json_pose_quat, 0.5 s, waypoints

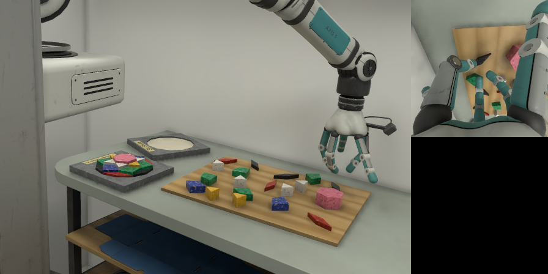R 627 -446 75, 0 0 -100, -42 91 0, 28, tips 0 -22 147, 111 -36 131, 13 17 146, -13 17 146, -112 -36 130. Base. Camera -445 -509 416, 89 36 -27, 39 -92 7
{"arm": {"position": [0.627, -0.446, 0.075], "rotation": [0.000, -0.215, 0.977, 0.000], "gripper": 0.028, "thumb": [0.000, -0.022, 0.147], "index": [0.111, -0.036, 0.131], "middle": [0.013, 0.017, 0.146], "ring": [-0.013, 0.017, 0.146], "little": [-0.112, -0.036, 0.130]}, "base": [0.000, 0.000, 0.000]}

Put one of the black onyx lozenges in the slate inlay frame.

{"arm": {"position": [0.627, -0.442, 0.021], "thumb": [0.000, -0.022, 0.146], "index": [0.113, -0.037, 0.128], "middle": [0.013, 0.018, 0.146], "ring": [-0.013, 0.018, 0.146], "little": [-0.113, -0.037, 0.129]}}
